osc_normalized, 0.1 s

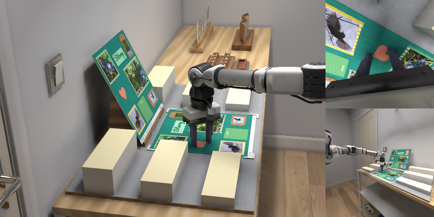R 827 -9 25, 0 0 -100, 87 49 0, 43. Base. Camera 870 1349 746, 5 -91 -41, -100 -4 -3

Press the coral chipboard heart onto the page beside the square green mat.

[0.008, 0.010, 0.000, 0.000, 0.000, 0.000, 0.21, 0.000, 0.000, 0.000]
